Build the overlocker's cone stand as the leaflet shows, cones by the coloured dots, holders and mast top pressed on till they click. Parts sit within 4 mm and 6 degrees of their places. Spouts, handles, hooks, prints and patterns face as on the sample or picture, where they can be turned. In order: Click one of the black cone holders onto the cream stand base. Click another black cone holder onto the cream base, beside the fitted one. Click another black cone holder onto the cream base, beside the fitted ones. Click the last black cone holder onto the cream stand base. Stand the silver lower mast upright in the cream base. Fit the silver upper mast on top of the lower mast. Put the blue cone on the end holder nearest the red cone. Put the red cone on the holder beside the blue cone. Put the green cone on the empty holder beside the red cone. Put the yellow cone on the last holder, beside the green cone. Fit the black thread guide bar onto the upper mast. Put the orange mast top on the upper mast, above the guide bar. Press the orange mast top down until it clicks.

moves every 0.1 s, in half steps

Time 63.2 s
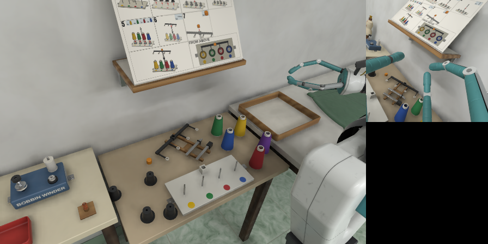C538 R591592430406507534534511593040t500444700i510506699m490506699e673659357

R497464499e481464494
Re483478493
hold
hold
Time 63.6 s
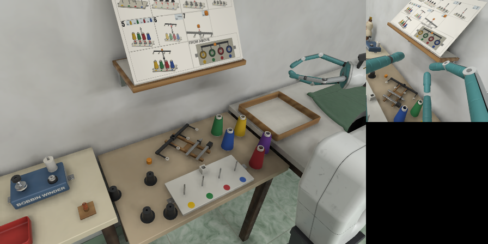C538 R591587430406508534534511593040t500444700i510506699m490506699e670654356

hold
R498496496500500500500
R498496496
hold
R489500501494500496500
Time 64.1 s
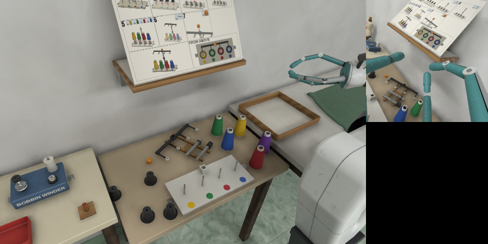C538 R591587430406508534534511593040t500444700i510506699m490506699e670654356

R475504503486498494500
R453510508471496487500
R429518510459494485500
R415524508450496480500
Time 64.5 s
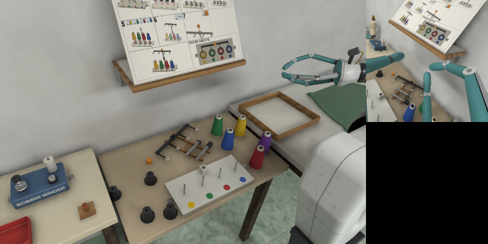C538 R586589431406516531534520592040t500444700i510506699m490506699e677648364

R406528504446500477500
R404530496446504477500
R401534489446506477500
R402536482446510480500
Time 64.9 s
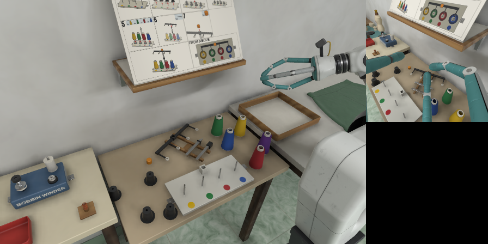C538 R568596431410539521539545580040t500444700i510506699m490506699e687630384

R402538477446514480500e507390615
R405542471446518480500e479412611
R407542465448520481500e435460608
R408544458449522483500e400502596
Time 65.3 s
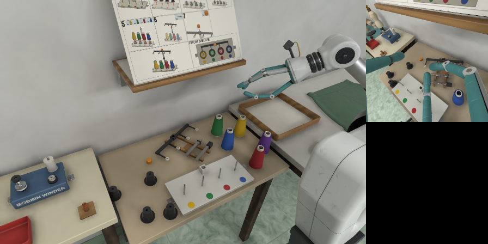C538 R554604427417554515551561561040t500444700i510506699m490506699e684614405

R405546451450524485500e380526586
R406550444450528485500e375534568
R407552439451530486500e376538552
R412556434450532489500e384546531
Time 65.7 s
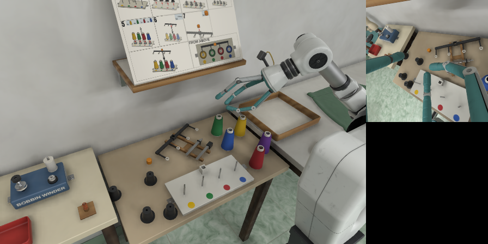C538 R537615417426567508566570529040t500444700i510506699m490506699e661620418

R415560431452534493500
R419564426453536494500
R422566423454538496500
R424568419454538498500
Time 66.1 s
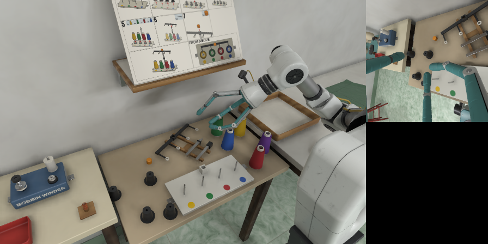C538 R525625406430571503571570498040t500444700i510506699m490506699e641629419

R426570418455540500500
R426570418455540500500
R428570417457540499500
R427568420456540497500e429576424
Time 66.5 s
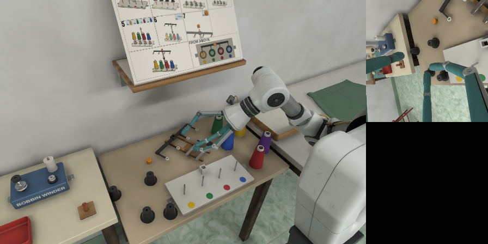C538 R510639390431572500566563459040t500444700i510506699m490506699e627642410

R428570422456540497500
R427568424454538496500
R427568424454538496500
R426568427454536496500
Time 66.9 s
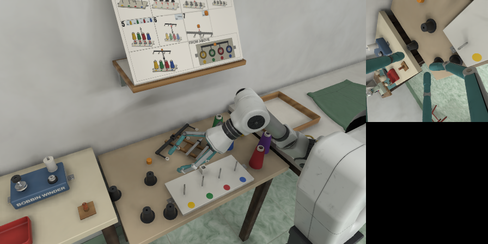C538 R498652377432573495554545429040t500444700i510506699m490506699e615654395

R427570429454536496500
R426570432454536496500
R426572432454536496500
R431572436455532495500
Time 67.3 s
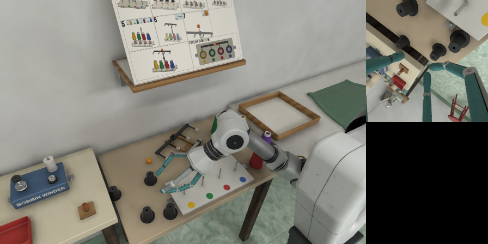C538 R487663366433574490540524411040t500444700i510506699m490506699e608661377

R438570441458528496500
R456556459470520497500
R474538475482512500500
R488518490494506501500
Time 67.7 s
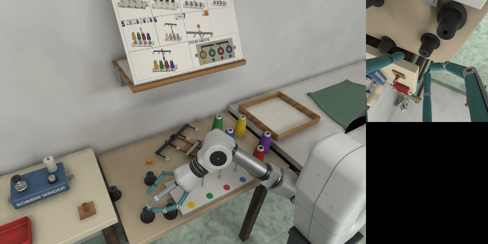C538 R477675356433572483525501403040t500444700i510506699m490506699e605664365

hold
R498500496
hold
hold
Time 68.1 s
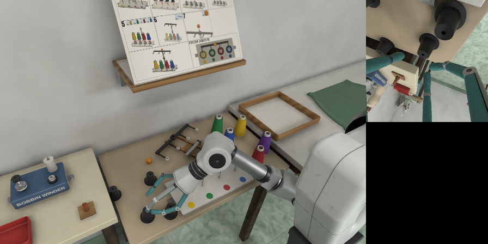C538 R476676356432572483524500403040t500444700i510506699m490506699e605665364

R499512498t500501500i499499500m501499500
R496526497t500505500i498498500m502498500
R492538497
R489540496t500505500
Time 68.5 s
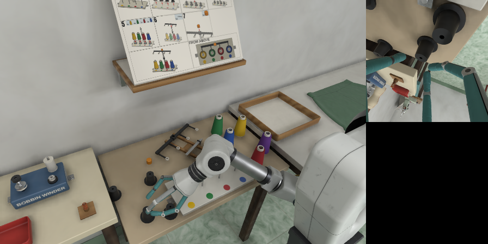C538 R476679356432572483524500403034t500448700i508504699m492504699e606665364

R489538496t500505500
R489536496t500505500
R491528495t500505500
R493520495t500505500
